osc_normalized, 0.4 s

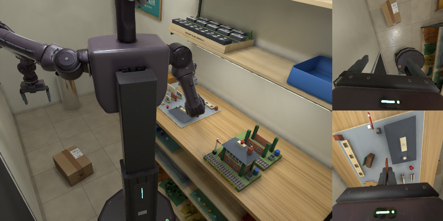R 367 -429 133, 8 -5 -100, -18 98 -6, 4. L 436 462 173, 0 0 -100, 0 -100 0, 110. Base. Camera -814 142 941, 76 -28 -59, -31 -95 5

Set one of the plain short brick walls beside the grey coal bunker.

[-0.407, -0.435, 0.074, -0.015, -0.007, -0.384, 1.00, 0.000, 0.000, 0.000, 0.000, 0.000, 0.000, -1.00, 0.000, 0.000, 0.000]
